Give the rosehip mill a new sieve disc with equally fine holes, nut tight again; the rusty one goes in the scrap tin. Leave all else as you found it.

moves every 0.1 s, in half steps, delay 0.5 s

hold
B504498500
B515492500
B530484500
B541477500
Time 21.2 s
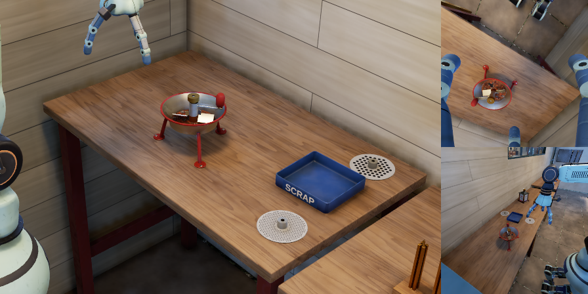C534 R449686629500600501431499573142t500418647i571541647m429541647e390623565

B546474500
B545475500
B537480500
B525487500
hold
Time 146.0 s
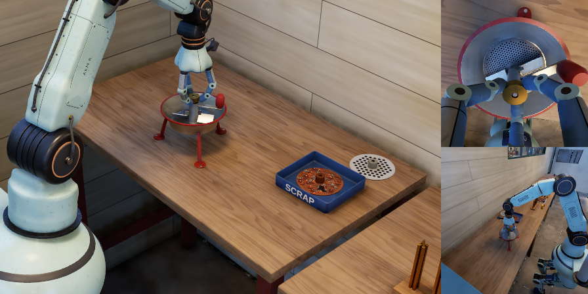C534 R488741670500600500541500409027t500479646i521508646m484514646e445637607

Rt500498500m496501500
Ri500501500
hold
R500498500
R500494500
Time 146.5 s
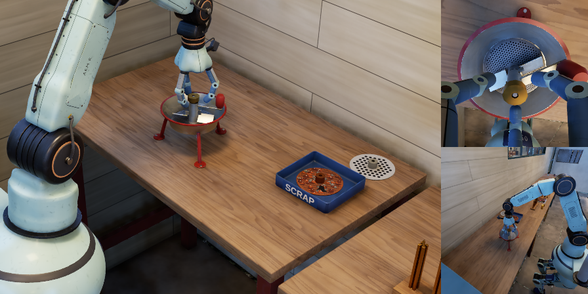C534 R488741670500600500540500408060t500462646i533518646m468520647e445637607

R500478500
R500460500
R500440500
R497426495
R492422488
R484426478
R478430469
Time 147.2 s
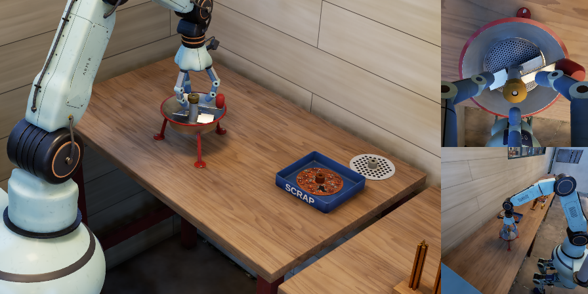C534 R488738670500600500540500408060t500462646i533519646m467520647e444636605

R473440464
R476452466
R481466474
R491484486
R498496498
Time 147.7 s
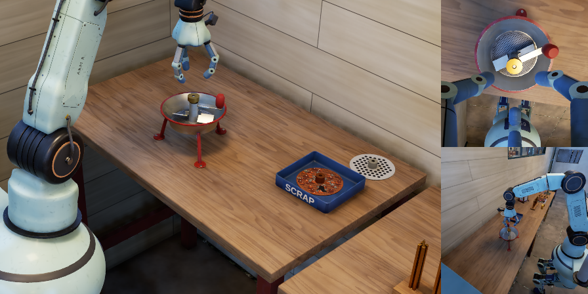C534 R485718667500600500540500408060t500462646i533519646m467520647e438630596

hold
hold
hold
hold
hold
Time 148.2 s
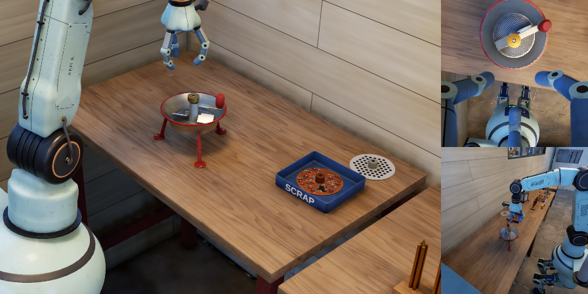C534 R480708660500600500540500408060t500462646i533519646m467520647e433627590

hold
hold
hold
hold
hold
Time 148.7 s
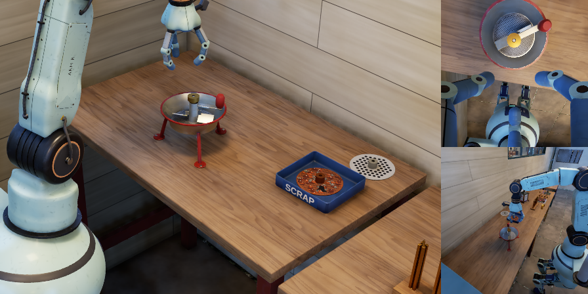C534 R480708660500600500540500408060t500462646i533519646m467520647e433627590

hold
hold
hold
hold
hold
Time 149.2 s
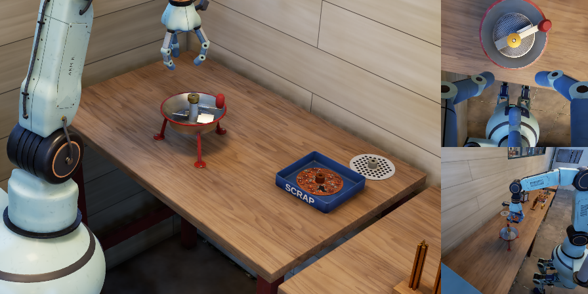C534 R480708660500600500540500408060t500462646i533519646m467520647e433627590

done
